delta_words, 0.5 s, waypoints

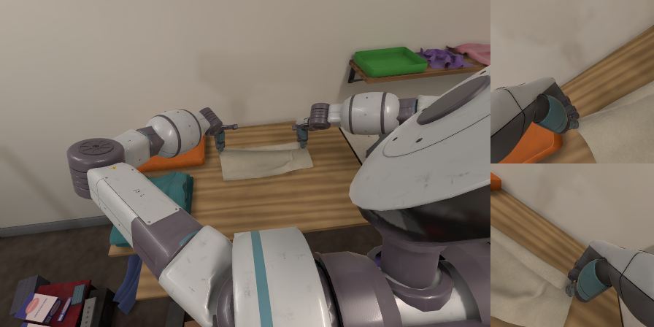R 217 788 911, 1 100 0, -11 0 99, 0, tips 21 45 153, 30 62 155, 6 59 152. L -165 774 898, 0 100 -1, 10 -1 -100, 0, tips 22 -49 154, 31 -65 156, 7 -59 153. Base. Camera 1660, -5 71 71, 100 6 0

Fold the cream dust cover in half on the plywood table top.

R left 3 down 27 away 29 tipaway 0t505539482i498474487m501492495 L left 3 down 33 away 34 tipaway 0t505459480i497530486m500508495 B500500500
